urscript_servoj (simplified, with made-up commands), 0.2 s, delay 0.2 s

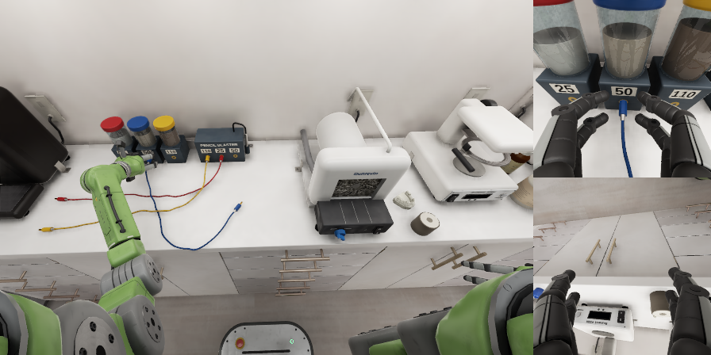R joints 81 -3 42 90 148 145 -31, 252 -619 79, 44 -16 -89, 11 99 -13, 126, tips 18 -74 147, 18 74 147, -18 74 147, -18 -74 147. L joints 31 17 22 67 48 -65 73, 710 457 67, 85 3 -53, 3 -100 0, 38, tips 18 28 147, 18 -26 147, -18 -28 146, -18 28 146. Torso joints 744. Base. Camera 110 -2 676, 63 -2 -78, -3 -100 0
right: servoj([1.4144, -0.0609, 0.7279, 1.5640, 2.5899, 2.5260, -0.5387])
right: rq_move(0)
right: set_thumb([0.018, -0.074, 0.147])
right: set_index([0.018, 0.074, 0.147])
right: set_middle([-0.018, 0.074, 0.147])
right: set_ring([-0.018, -0.074, 0.147])
left: servoj([0.5474, 0.3003, 0.3753, 1.1772, 0.8395, -1.1429, 1.2747])
left: rq_move(178)
left: set_thumb([0.018, 0.028, 0.147])
left: set_index([0.018, -0.026, 0.147])
left: set_middle([-0.018, -0.028, 0.146])
left: set_ring([-0.018, 0.028, 0.146])
set_torso([0.744])
set_base([0.000, 0.000, 0.0000])

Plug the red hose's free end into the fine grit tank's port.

right: servoj([1.4135, -0.0614, 0.7281, 1.5646, 2.5896, 2.5260, -0.5379])
left: servoj([0.5476, 0.1937, 0.4698, 1.2917, 0.6063, -1.1565, 1.5671])
left: rq_move(165)
left: set_thumb([0.018, 0.030, 0.147])
left: set_index([0.018, -0.030, 0.147])
left: set_middle([-0.018, -0.031, 0.147])
left: set_ring([-0.018, 0.030, 0.146])
set_base([0.000, 0.000, 0.0006])
